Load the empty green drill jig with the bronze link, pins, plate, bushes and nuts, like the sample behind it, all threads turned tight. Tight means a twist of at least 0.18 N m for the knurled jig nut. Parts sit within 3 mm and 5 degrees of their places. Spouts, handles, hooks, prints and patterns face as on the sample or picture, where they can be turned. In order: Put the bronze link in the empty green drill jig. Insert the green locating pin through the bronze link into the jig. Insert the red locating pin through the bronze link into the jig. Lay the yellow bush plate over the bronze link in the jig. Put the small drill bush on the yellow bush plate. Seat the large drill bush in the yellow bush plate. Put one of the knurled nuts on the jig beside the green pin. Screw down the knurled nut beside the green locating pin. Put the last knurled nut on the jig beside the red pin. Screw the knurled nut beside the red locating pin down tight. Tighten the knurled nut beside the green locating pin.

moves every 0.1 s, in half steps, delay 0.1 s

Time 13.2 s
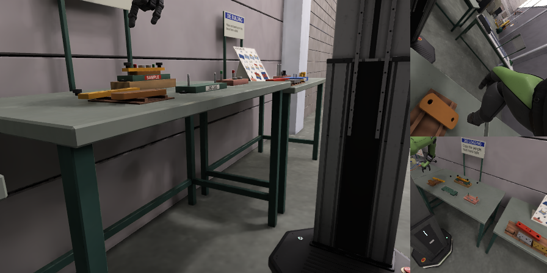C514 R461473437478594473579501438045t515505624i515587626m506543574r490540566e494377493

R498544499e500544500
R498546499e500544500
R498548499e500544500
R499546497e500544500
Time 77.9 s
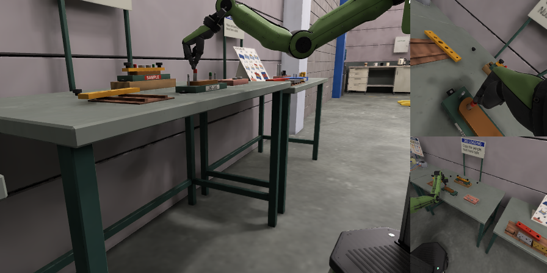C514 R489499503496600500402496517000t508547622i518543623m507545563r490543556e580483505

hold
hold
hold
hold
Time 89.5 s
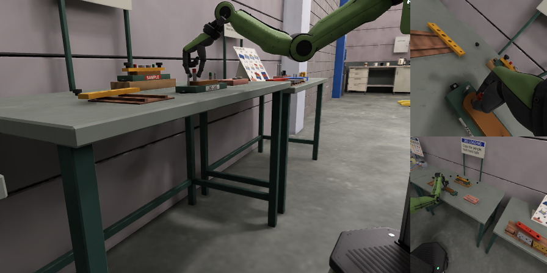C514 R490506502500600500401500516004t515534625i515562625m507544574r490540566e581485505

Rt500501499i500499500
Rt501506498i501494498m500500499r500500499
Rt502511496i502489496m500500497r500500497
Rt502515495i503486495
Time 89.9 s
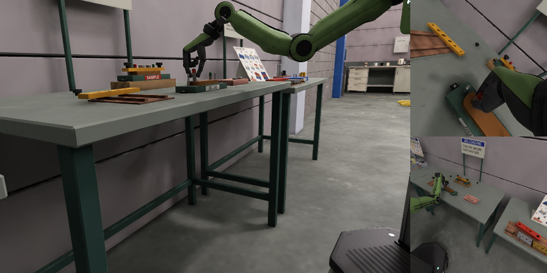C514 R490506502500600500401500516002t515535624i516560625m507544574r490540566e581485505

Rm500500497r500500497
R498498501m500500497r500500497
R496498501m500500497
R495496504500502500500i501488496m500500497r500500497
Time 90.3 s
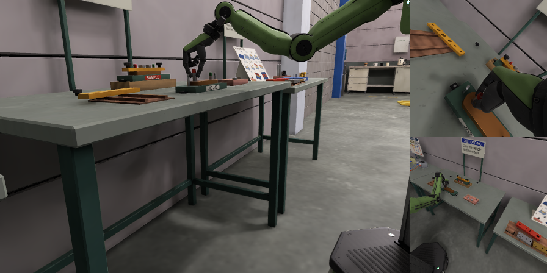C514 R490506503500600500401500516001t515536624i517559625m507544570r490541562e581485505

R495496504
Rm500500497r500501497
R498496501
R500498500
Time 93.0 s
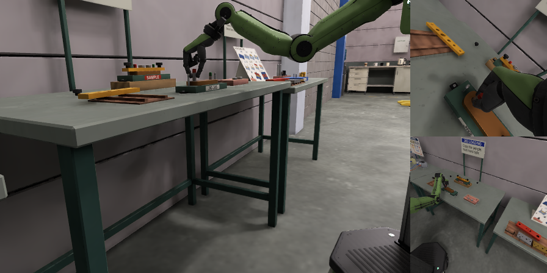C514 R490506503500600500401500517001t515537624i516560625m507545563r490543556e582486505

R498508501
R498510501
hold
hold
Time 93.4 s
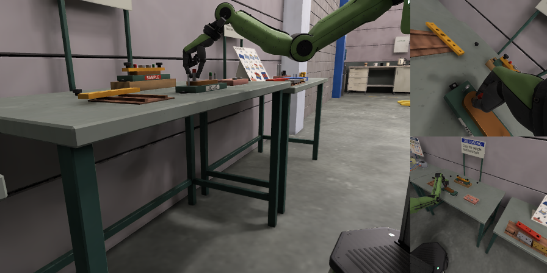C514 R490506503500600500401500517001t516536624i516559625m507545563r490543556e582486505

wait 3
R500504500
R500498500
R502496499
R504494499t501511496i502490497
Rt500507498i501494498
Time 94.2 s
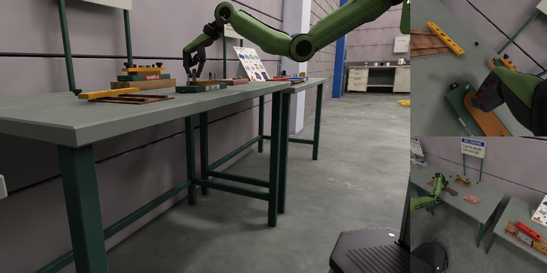C514 R490506503500600500401500517001t516536624i516560625m507545563r490543556e582486505

Rt500508498i501492498
R500498500t500509497i501490497
R498500501t501511496i502488496
R498504501t501509497i502490497
R498508501t500505498i501495498
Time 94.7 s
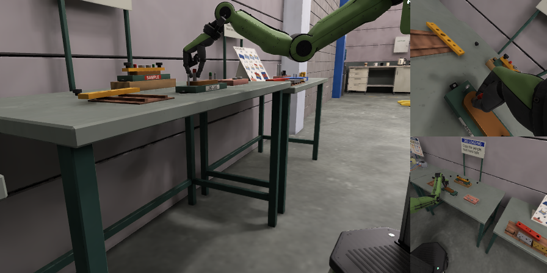C514 R490506503500600500401500517001t515536624i516560625m507545563r490543556e581486505

R500510500m500500501r500500501
R500512500t500507498i501494498
Rt500509498i501492498
Rt500510497i501491498
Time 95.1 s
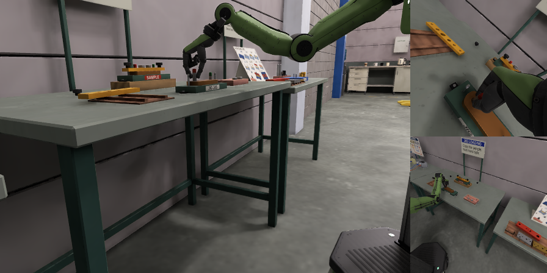C514 R490507503500600500401500517002t515536624i516560625m507545563r490543556e582486505

Rt500512496i501490497m500500499
Rt501513496i502488496r500500499
Rt501514496
hold
Rt501514495
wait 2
R500502500
R499496498
R501494497
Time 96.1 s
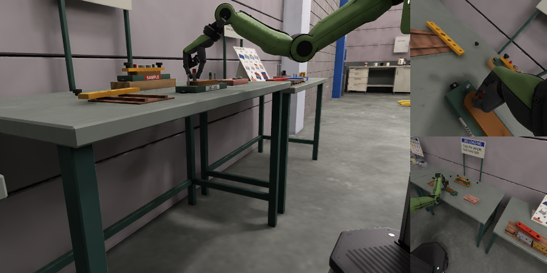C514 R490507503500600500401500517001t515536624i517559625m507545563r490543556e582486505

R505494494500498500500t501509497i501492497
Rt500507498i500493498
Rt501509497i501491497
R500498500t501510497i501490497
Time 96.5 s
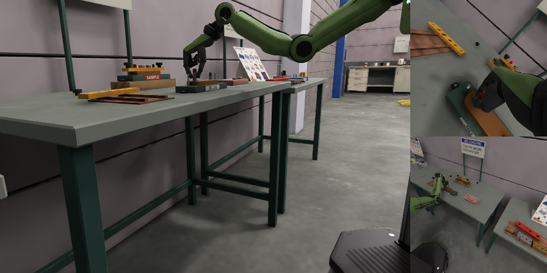C514 R490506502500600500401500516001t515536624i516560625m507545563r490543556e582486505

R497502503500502500500t501505498i501494498
R497506503t501505499m500500501r500500501
R499508503m500500502
R500508500i500495499r500499502
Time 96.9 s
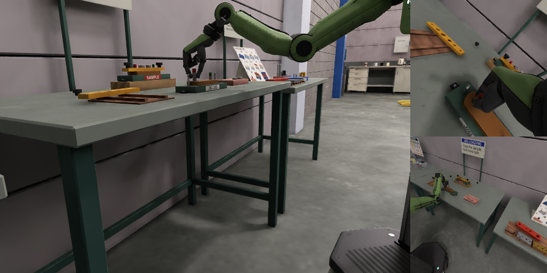C514 R490506503500600500401500516002t515536624i516560625m507545563r490543556e582486505

R500510500t500507498
Rt500508497i501493498
Rt500510497i501492497m500500499r500501499
Rt501511497i502490497
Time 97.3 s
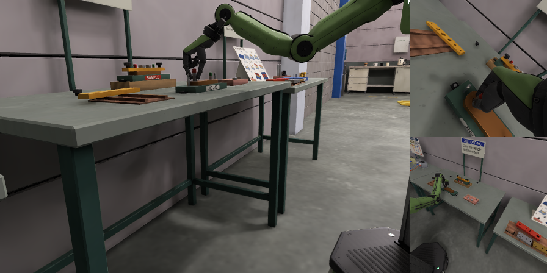C514 R490507503500600500401500516001t516536624i516559625m507545564r490542558e582486505

Rt501512496i502489496
Rt501514496i502488496r500500499
hold
Rm500500499
Rt501513495
Rt500510497i501491497
Rt500503499i500497499
Rt500499500i500501500m500500501
Rt500498500i500502500
Rt500497500i500503500
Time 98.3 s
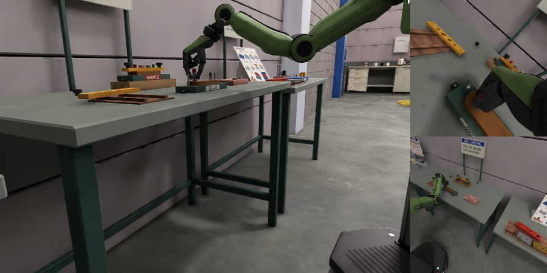C514 R490507502500600500401500516002t516535625i516560625m507545563r490543556e582486505

Rt500496500i500504500
Rt500487500i500512500m500501503r500498504
Rt500480500i500520501m499499507r500499505
Rt500478500i500521501m499498508r500499506
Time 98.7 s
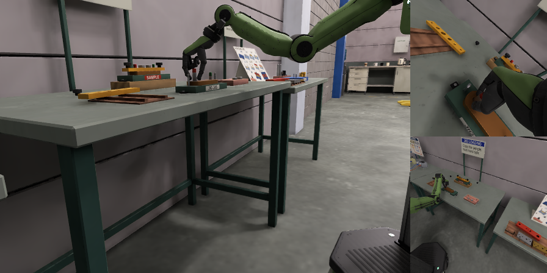C514 R490508503500600500401500517016t515526625i516569625m507545565r490542558e582486505

Ri499513500r500499506
Rm500499505
Rm500500504r500499503
R500506500i500501500m500500505
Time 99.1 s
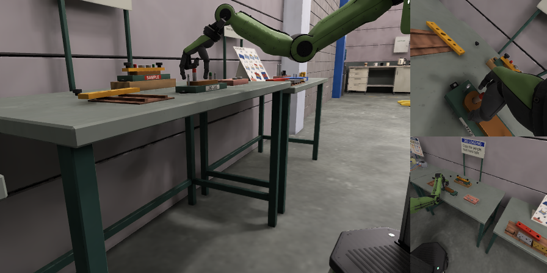C514 R490507503500600500401500517041t515508625i515585626m506543571r490541564e582486505

Rm500501505r500500501
Rm500501505
R499504498m500502505
R499502498m500502505
R499502498
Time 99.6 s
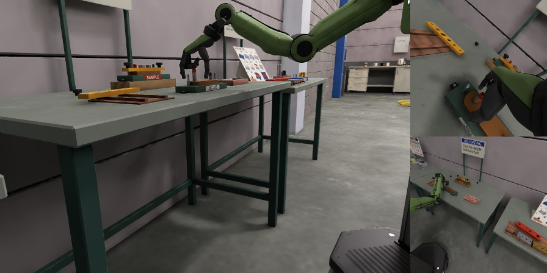C514 R490506503500600500401500517042t515507625i515586626m506543575r490540566e582486505

hold
hold
hold
hold
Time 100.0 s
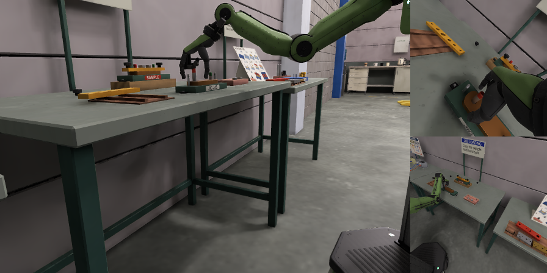C514 R490507503500600500401500517043t515507625i515586626m506544577r490540566e582486505

R504500505500502500500m499500500
R507500515500504500500
R512500524500508500500m500500498
R513502527500510500500m501499497
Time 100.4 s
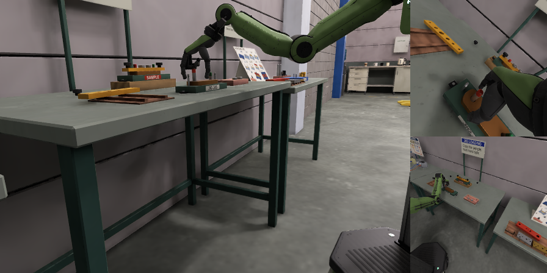C514 R491507505500600500402500519043t515507625i515586626m505544577r490540566e582487506

R510512520
R505522509
R503524503
R501520502
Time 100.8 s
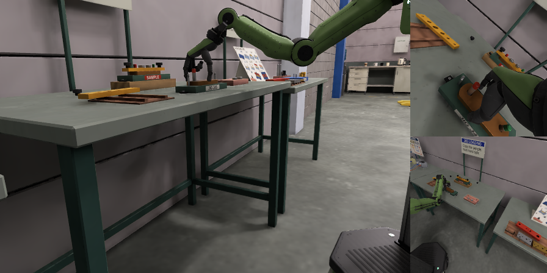C514 R493510508500600500403500522043t515507625i515586626m507543575r490540566e584489509

R500510500
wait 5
R500500500
hold
hold
R502498499
R506498498
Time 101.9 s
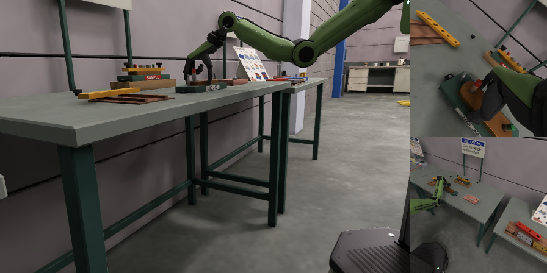C514 R493512508500600500403500522043t515507625i515586626m507543574r490540566e585490509

R505498496
R503498497
hold
R502500499
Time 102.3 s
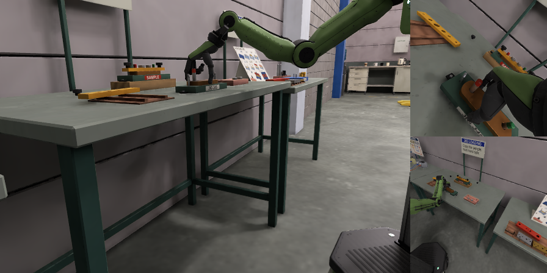C514 R494511508500600500403500522043t515507625i515586626m507543574r490540566e585491509

hold
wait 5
R502500499
hold
R503500497
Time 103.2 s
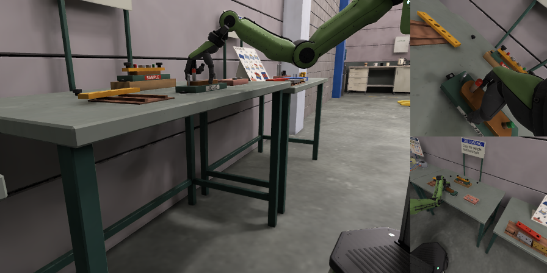C514 R494512508500600500403500522043t515507625i515586626m507543574r490540566e586491509

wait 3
Ri500498500
hold
hold
Ri501498500
Ri501497500
hold
hold
R494492502
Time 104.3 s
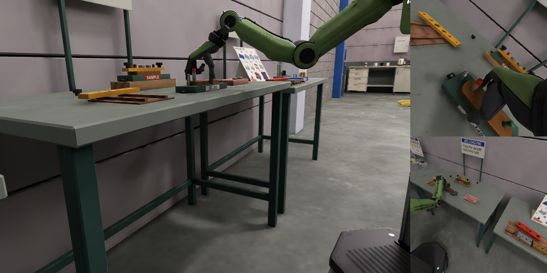C514 R494512507500600500403500522043t515507625i515587625m507543574r490540566e586491509

R489482506
R491458505
R496438501501500502500i500501500
R498432494502496512500
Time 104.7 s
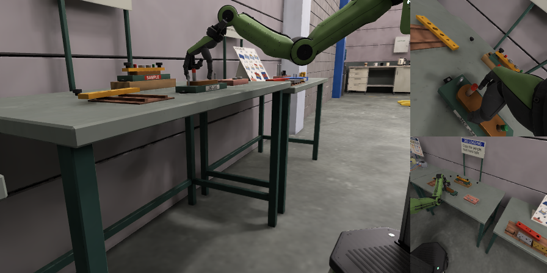C514 R493505508500600500403500522042t515507625i516585625m507543574r490540566e584488509

R496442487503492524500
R493464479505488536500
R493482477506486540500
R496494480506488532500
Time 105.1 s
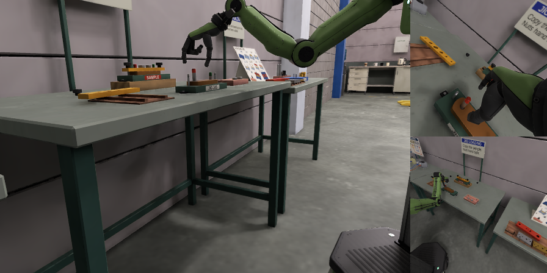C514 R491495505480598503403480516042t515507625i515586625m507543574r490540566e585490509

R498496486503492522500
R498500492502496512500
R499500496
hold
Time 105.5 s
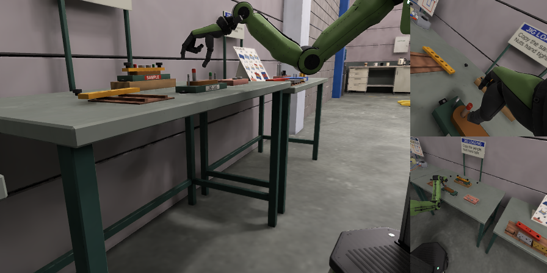C514 R490494503466594504407466510042t515507625i515586625m507543574r490540566e590496509

hold
Ri500501500
Rt515508501i500511499m499500506r500499501
Rt543531494i503531492m498511531r500499516
Rt554555477i507544482m497554550r497525548
Rt538571460i509544474m498597528r493577547
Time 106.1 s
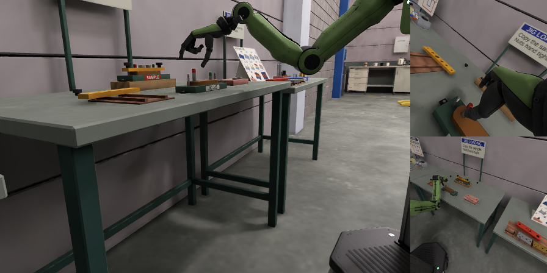C514 R490494503466594504407466510040t533516626i516599624m506543585r490539570e590496509

Rt502569454i508527480m500597494r493598518
Rt485545470i505512489r496576487
Rt482522485m501513491r499533482
Rt493503500i497491509m500493506r500510491
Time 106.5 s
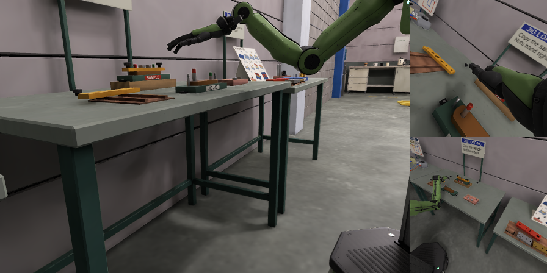C514 R490494503466594503407466510031t563600575i526642599m504650605r483636606e590496509

Rt496487509i491462526m499452521r500483510
Rt491471514i491429528m500411500r504430514
Rt478459509i495419515m502411467r507404481
Rt469457497i499446502m503445453r506425454
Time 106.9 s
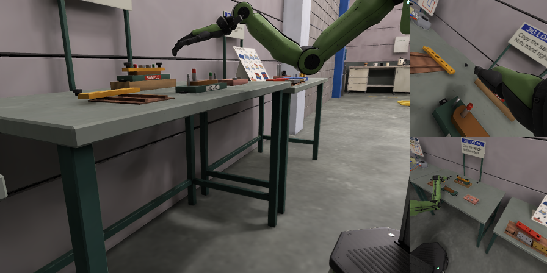C514 R490494503466594503407466510000t554590585i518606624m503599625r484614617e590496509

Rt475469493r504469452
Rt487484495i500495499
Rt495495497i500498499m500499494r500500492
Rt497496499i501495499
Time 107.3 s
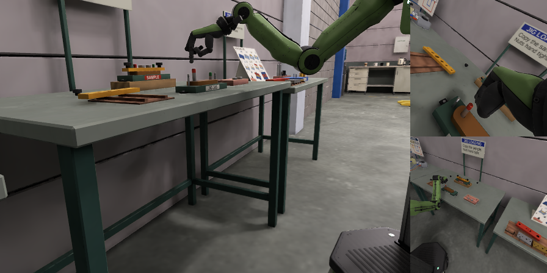C514 R490494503466594503407466510000t524548582i517553626m506544579r490540569e590496509

hold
hold
hold
R500510500
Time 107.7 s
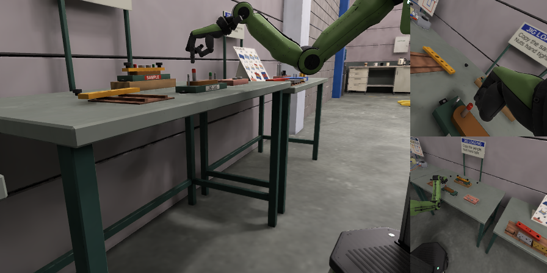C514 R490494503466594504407466510000t521544581i518548625m506544575r490540566e590496509

R502518499
R502522499
R502518499
R503512501
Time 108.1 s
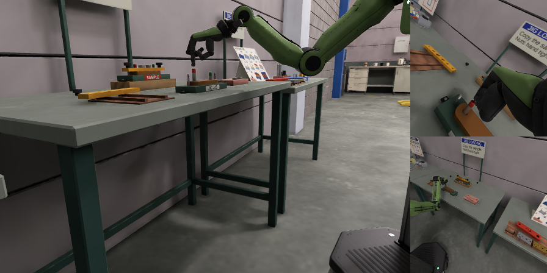C514 R490497503466594503407466510000t521544581i518548625m506544575r490540566e592498509

R503508501
R503506503i500499500
R503510503
R501516504i499498499
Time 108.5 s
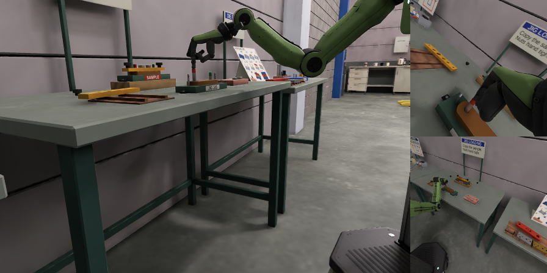C514 R490499503465594504407465510000t521544581i517549625m506544575r490540566e593499509

R501522502
R500526500
R501528502i499501500
R501528502
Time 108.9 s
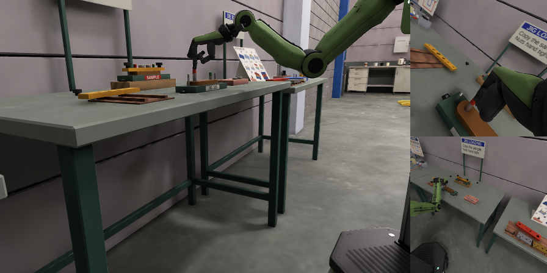C514 R491499503464593503407464510000t521544581i517547624m506544575r490540566e593499510

Ri499501501
hold
hold
Ri500498499
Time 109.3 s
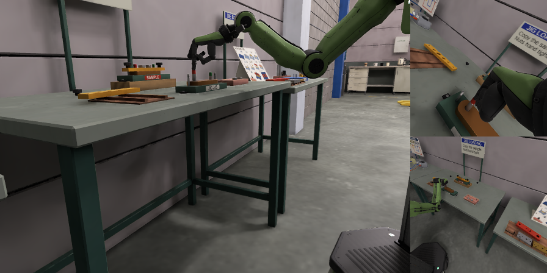C514 R491500503464593503407464510000t521544581i516552626m506544575r490540566e594500510

R499526503i500497499
R499530503i500496499
R499536503i500495499
R497544503
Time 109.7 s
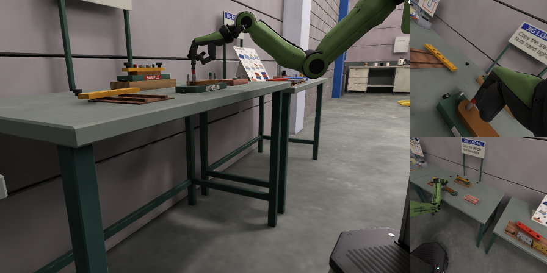C514 R491500503463593503408463510000t521544581i516553626m506544575r490540566e594500510

R497552505i501494498
R497556505501500491500i501493498
R495560506
hold
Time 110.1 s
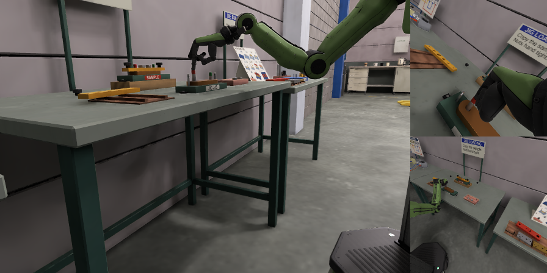C514 R491500503461592503408461509000t521544581i516553626m506544575r490540566e595501510

Ri502490497
Ri502489496
hold
Ri502488496
Ri502489496
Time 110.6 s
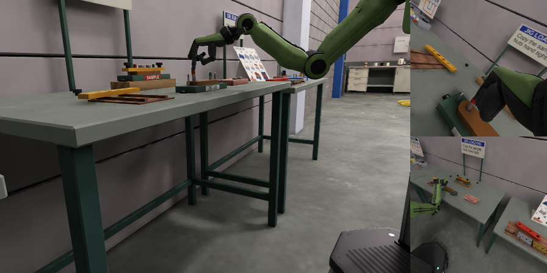C514 R491500503461592503409461509000t521544581i517552626m506544575r490540566e595501510

R497560505i502488496
R497560505i502486495
R500558506
R502558506
